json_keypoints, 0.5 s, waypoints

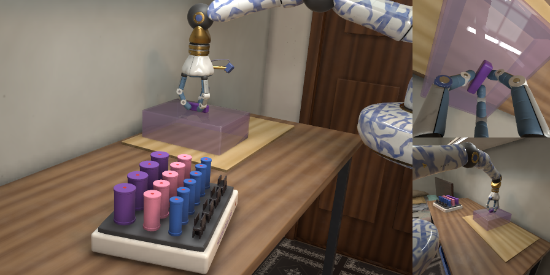R 667 187 108, 0 -1 -100, -2 100 -1, 26, tips 0 -21 147, 18 11 147, -18 11 147. Base. Camera -3 1322 445, 46 -83 -31, -86 -50 6
{"arm": {"points": [666.8, 187.8, 228.1, 667.6, 164.0, 108.2, 666.5, 210.4, 108.0], "thumb": [0.0, -21.5, 147.2], "index": [18.0, 10.5, 146.8], "middle": [-18.2, 10.8, 146.9]}, "base": [0.0, 0.0, 0.000]}

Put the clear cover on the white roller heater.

{"arm": {"points": [666.2, 188.8, 227.2, 666.8, 178.1, 107.3, 666.4, 198.3, 107.2], "thumb": [0.0, -7.7, 140.9], "index": [4.8, 2.9, 139.8], "middle": [-4.1, 2.5, 139.1]}}
